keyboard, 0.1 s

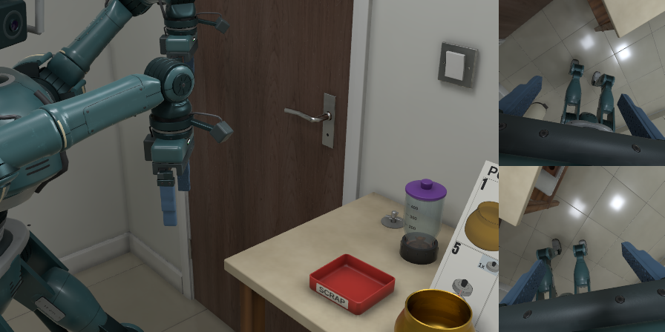R -125 508 948, 0 100 0, -9 0 -100, 110. L -143 438 1328, 0 100 0, -9 0 -100, 110. Base. Camera 781, 0 43 90, 100 1 0

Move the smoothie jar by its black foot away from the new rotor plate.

B 23 15 -3.0
